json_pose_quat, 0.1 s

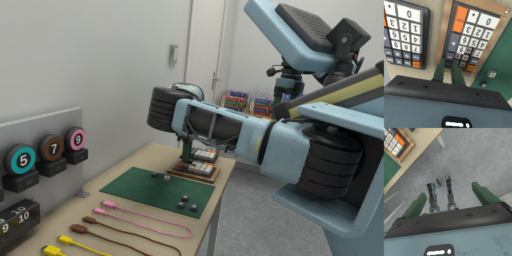R 331 -156 233, 0 0 -100, 0 -100 0, 110. L 575 43 34, 0 0 -100, -43 90 0, 17. Base. Camera -35 717 398, 64 -72 -27, -73 -68 10
{"right": {"position": [0.331, -0.156, 0.233], "rotation": [0.000, -1.000, 0.000, 0.000], "gripper": 0.110}, "left": {"position": [0.575, 0.043, 0.034], "rotation": [0.001, 0.221, -0.975, -0.001], "gripper": 0.017}, "base": [0.000, 0.000, 0.000]}

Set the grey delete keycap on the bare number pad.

{"left": {"position": [0.576, 0.043, 0.034], "gripper": 0.027}}
